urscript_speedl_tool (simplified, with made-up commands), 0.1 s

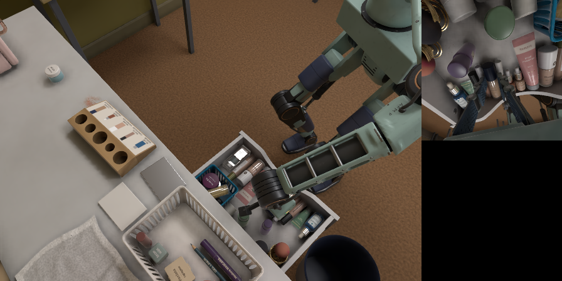R 175 880 285, 24 95 18, -61 0 79, 27. Base. Camera 921, -2 86 50, 100 3 0

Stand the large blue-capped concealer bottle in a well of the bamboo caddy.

speedl(in_tool([-0.005, 0.001, -0.084, 0.00, 0.00, 0.00]), a=5)
rq_move(219)
set_base([0.000, 0.000, 0.00])
